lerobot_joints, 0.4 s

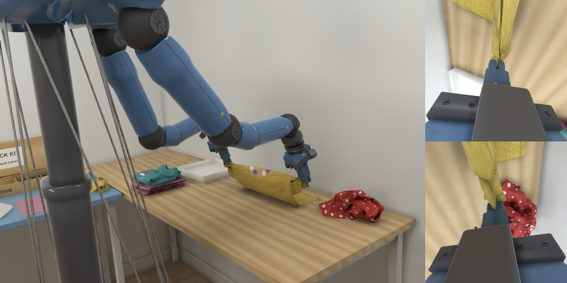R joints -22 34 55 -4 -70 -79, 669 6 928, 34 6 -94, 92 19 35, 4. L joints 25 15 86 5 -81 -103, 563 422 927, 34 7 -94, -92 -19 -35, 3. Torso joints 791. Base. Camera -156 -1099 1368, 39 90 -20, 91 -41 -7
{"right_j1.pos": -22.1, "right_j2.pos": 34.5, "right_j3.pos": 55.2, "right_j4.pos": -4.4, "right_j5.pos": -69.7, "right_j6.pos": -78.6, "right_grip.pos": 4, "left_j1.pos": 25.2, "left_j2.pos": 15.1, "left_j3.pos": 85.6, "left_j4.pos": 4.8, "left_j5.pos": -80.8, "left_j6.pos": -103.2, "left_grip.pos": 3, "t1.pos": 790.5, "forward.pos": 0.0, "left.pos": 0.0, "turn_left.pos": 0.0}

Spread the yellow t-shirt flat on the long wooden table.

{"right_j1.pos": -22.4, "right_j2.pos": 34.0, "right_j3.pos": 49.6, "right_j4.pos": -2.5, "right_j5.pos": -74.4, "right_j6.pos": -78.8, "right_grip.pos": 2, "left_j1.pos": 25.5, "left_j2.pos": 13.6, "left_j3.pos": 81.5, "left_j4.pos": 2.1, "left_j5.pos": -85.7, "left_j6.pos": -103.6, "left_grip.pos": 0, "t1.pos": 790.5, "forward.pos": 0.0, "left.pos": -0.1, "turn_left.pos": 0.0}
